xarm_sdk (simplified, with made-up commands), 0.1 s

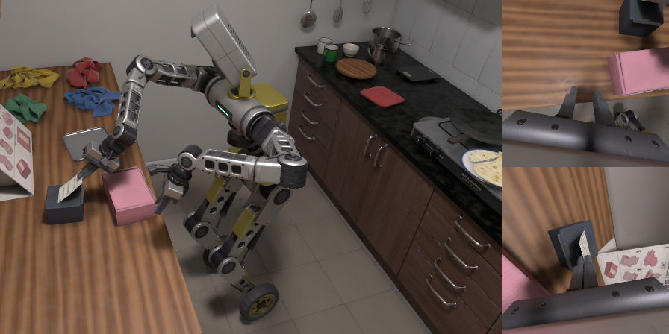R 623 -33 151, 67 -22 -71, 67 -23 71, 0. L 469 231 166, 41 -21 -89, -46 -89 0, 30. Base. Camera 875 1224 1141, -48 -64 -60, -84 54 8
right.set_servo_cartesian([623.2, -33.3, 150.8, 135.0, -0.1, 71.4])
right.set_gripper_position(1)
left.set_servo_cartesian([469.1, 230.5, 165.6, 180.0, -27.4, -27.6])
left.set_gripper_position(230)
base.move(0.0, 0.0, 0.0)

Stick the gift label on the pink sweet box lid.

right.set_servo_cartesian([627.9, -35.1, 181.8, 134.9, 0.0, 71.3])
right.set_gripper_position(0)
